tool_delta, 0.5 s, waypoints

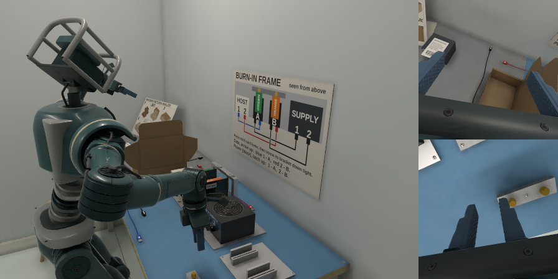R -29 564 745, 7 100 3, 31 0 -95, 30. L -400 240 1476, 68 51 52, 61 -1 -79, 110. Base. Camera 669, 0 31 95, 100 0 0

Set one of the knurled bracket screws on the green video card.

R467536529499491502500 L500500500 B500500500
